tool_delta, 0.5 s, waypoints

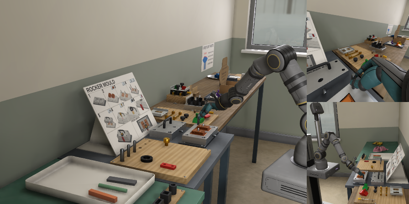R 231 498 1690, -67 74 -2, -3 0 100, 2, tips 13 28 104, 13 47 106, 6 37 53. Base. Camera 557, 1 25 97, 100 -2 0

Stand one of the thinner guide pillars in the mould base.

R493500508500499500499t502512496i502488495m500500500 B500500500
